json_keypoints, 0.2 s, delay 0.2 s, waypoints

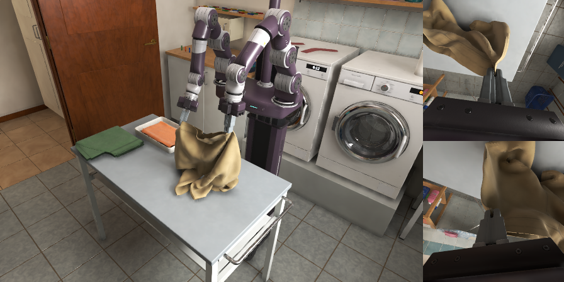R 458 -129 1060, 55 9 -83, -51 83 -24, 3. L 480 167 1156, 13 0 -99, 0 100 0, 3. Base. Camera 1279 760 1727, -64 -55 -54, -66 75 2
{"right": {"points": [392.8, -139.5, 1160.1, 464.2, -138.3, 1062.9, 452.4, -119.2, 1057.3]}, "left": {"points": [463.8, 167.1, 1275.1, 479.9, 179.1, 1156.2, 479.9, 155.6, 1156.1]}, "base": [0.0, 0.0, 0.000]}

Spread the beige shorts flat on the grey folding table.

{"right": {"points": [409.3, -138.0, 1184.0, 467.9, -135.8, 1078.8, 454.3, -122.1, 1073.4]}, "left": {"points": [463.4, 167.1, 1275.3, 479.4, 180.1, 1156.4, 479.4, 154.7, 1156.3]}, "base": [-0.1, 0.1, 0.000]}
